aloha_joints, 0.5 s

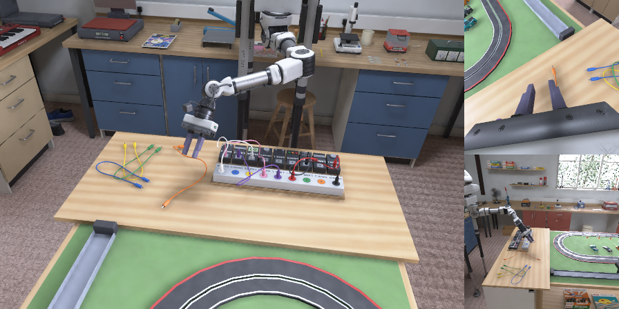R joints -26 93 97 86 120 55 -54, 928 -216 177, 63 -21 -75, -32 -95 -1, 28. Torso joints 671. Base. Camera 1890 70 890, -80 -12 -58, -17 99 2
[-0.446, 1.619, 1.693, 1.505, 2.094, 0.957, -0.950, 0.25, 0.671, 0.000, 0.000, 0.000]

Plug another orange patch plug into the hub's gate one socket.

[-0.201, 1.425, 1.765, 1.140, 2.280, 0.776, -0.979, 0.25, 0.671, 0.000, 0.000, -0.001]
